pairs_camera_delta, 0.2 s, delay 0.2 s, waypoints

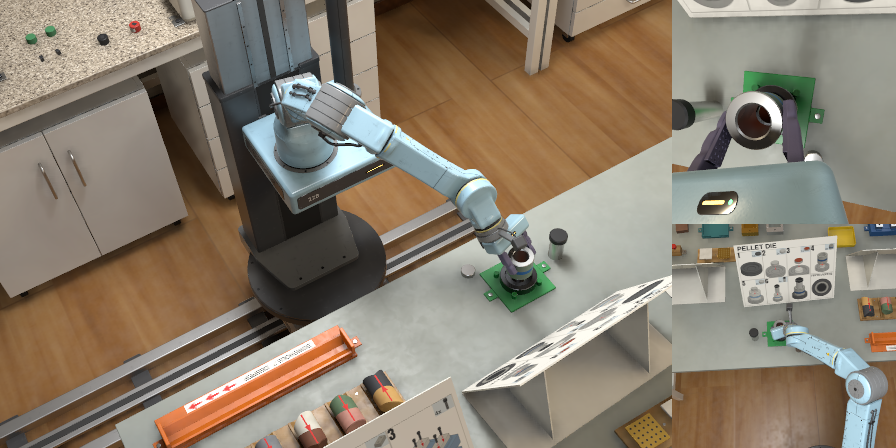R 376 92 1891, 50 80 33, -69 60 -41, 55. Camera 1649, -8 -62 -78

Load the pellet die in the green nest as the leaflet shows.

position x=-1 y=+0 z=-1 rotation rx=+0.1 ry=+0.2 rz=-0.2 grip=-9
